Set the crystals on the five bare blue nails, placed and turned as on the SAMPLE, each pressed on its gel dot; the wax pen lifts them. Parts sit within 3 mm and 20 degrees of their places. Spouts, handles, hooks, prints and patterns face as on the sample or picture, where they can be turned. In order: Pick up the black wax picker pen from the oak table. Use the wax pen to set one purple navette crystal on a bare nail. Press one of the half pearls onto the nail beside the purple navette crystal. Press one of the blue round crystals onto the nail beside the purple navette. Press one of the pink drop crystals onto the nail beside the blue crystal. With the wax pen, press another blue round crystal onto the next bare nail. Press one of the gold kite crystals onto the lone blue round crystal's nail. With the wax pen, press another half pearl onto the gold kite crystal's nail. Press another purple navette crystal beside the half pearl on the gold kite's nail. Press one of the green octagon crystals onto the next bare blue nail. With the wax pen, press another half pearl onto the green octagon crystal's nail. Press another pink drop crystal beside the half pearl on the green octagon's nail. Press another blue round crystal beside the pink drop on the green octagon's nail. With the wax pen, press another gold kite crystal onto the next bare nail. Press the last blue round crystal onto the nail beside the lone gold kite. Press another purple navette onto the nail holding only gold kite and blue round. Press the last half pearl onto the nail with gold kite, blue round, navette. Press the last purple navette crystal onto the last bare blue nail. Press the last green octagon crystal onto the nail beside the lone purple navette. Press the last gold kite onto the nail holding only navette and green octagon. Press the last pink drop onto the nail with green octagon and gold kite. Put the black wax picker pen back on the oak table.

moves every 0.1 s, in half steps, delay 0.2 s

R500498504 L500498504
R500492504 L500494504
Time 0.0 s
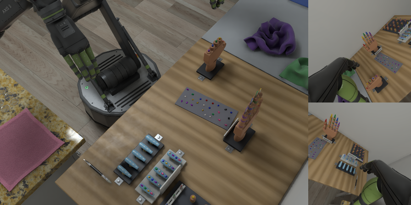C556 R442661395500600500565500424096t515488623i521606624m504606625r487607622l472604602e364656424 L528659458500600500435500576096t515512623i521394624m504394625r487393622l472396602e546638541

R500480504e502482500 L500480502e500484498
R500462502e500464500 L500464502e500466498
R500450502e502454500 L500450504e500454500
R500444504e506454498 L500446504e498452498
R500446504e506456498 L500446504e498454498
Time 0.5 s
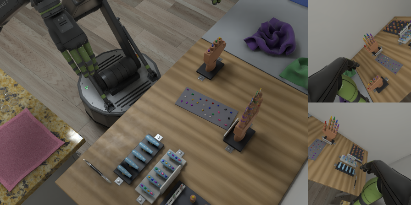C556 R442654395500600500565500424096t515488623i521606624m504606625r487607622l472604602e364650424 L528652458500600500435500576096t515512623i521394624m504394625r487393622l472396602e546632541

R500456504e502460500 L500456504e500460498
R500456504e502458500 L500458504e500458500
R500458502e500458500 L500458502e500460500
R500462502e500462500 L500462504e500462500
R500472504e496468502 L500474504e502470500
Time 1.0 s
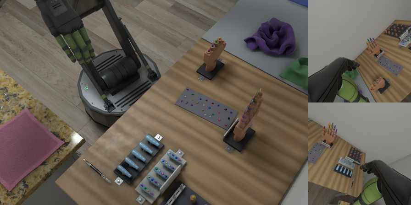C556 R442642395500600500565500424096t515488623i521606624m504606625r487607622l472604602e365640423 L528641458500600500435500576096t515512623i521394624m504394625r487393622l472396602e546622541

Le502484500
hold
L500500504
hold
hold
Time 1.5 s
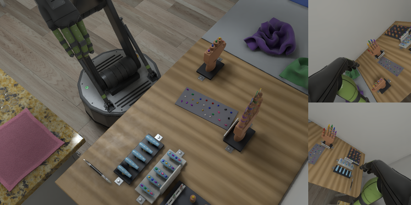C556 R442639395500600500565500424096t515488623i521606624m504606625r487607622l472604602e364634424 L528637458500600500435500576096t515512623i521394624m504394625r487393622l472396602e546616541

B501499501
B507494505
B518485513
B530476522
B539469529
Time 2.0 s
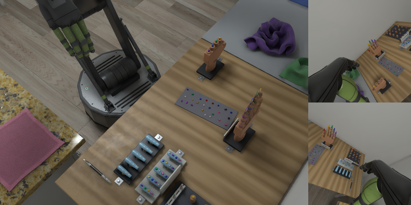C556 R445637393500600499566499425096t515488623i521606624m504606625r487607622l472604602e366634418 L529636457500600499434500575096t515512623i521394624m504394625r487393622l472396602e546616538

B544465533
B546464534
B544466532
B538471528
B528478521
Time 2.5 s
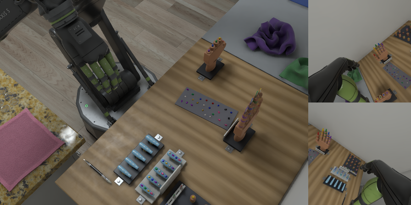C556 R465639363500600501575500434096t515488623i521606624m504606625r487607622l472604602e383634383 L541637437500600501426499567096t515512623i521394624m504394625r487393622l472396602e548616523

B517486513
hold
hold
hold
hold
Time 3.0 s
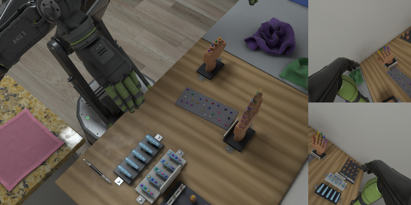C556 R473638356500600500578500437096t515488623i521606624m504606625r487607622l472604602e391633370 L546637433500600500423500563096t515512623i521394624m504394625r487393622l472396602e549616519

hold
hold
hold
hold
hold
